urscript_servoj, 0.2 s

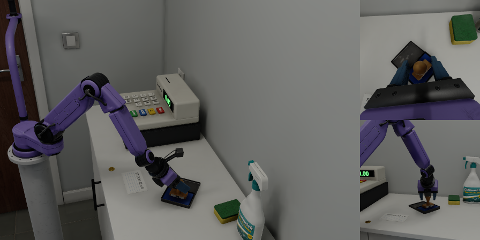R joints 52 -11 39 110 -96 -32 -129, 499 -313 949, 64 14 -75, 22 -98 0, 56. Camera 144 -1255 1816, 29 81 -51, 95 -32 4
servoj([0.9018, -0.1915, 0.6867, 1.9132, -1.6678, -0.5563, -2.2505])
rq_move(103)

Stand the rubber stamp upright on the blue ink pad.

servoj([0.9018, -0.1915, 0.6866, 1.9129, -1.6687, -0.5565, -2.2495])
